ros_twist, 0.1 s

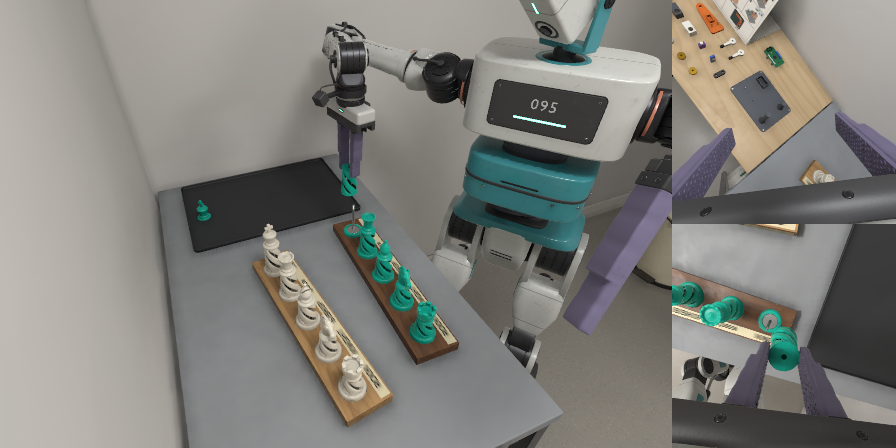R 268 -371 1001, 0 -1 -100, -42 -91 0, 37. L 701 186 1220, 55 -14 -82, 38 -84 40, 128. Camera 1008 80 1506, -65 -44 -62, -55 84 -1

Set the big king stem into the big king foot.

right_twist: {linear: {x: 0.067, y: 0.080, z: -0.041}, angular: {x: 0.00, y: 0.00, z: 0.00}}
right_gripper: {position: 0.027}
left_twist: {linear: {x: 0.000, y: 0.000, z: 0.000}, angular: {x: 0.00, y: 0.00, z: 0.00}}
left_gripper: {position: 0.128}
